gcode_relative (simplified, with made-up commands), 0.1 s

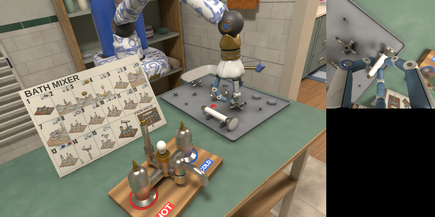R 642 93 109, 6 -3 -100, 8 -100 3, 24, tips 0 -23 144, 16 9 143, -16 9 143. Base. Camera 1071 -425 498, -74 42 -52, 56 82 -13

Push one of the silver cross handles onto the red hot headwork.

G91 G1 X-11.3 Y22.7 Z-8.6 A-0.4 B-0.1 C5.4 S41.4
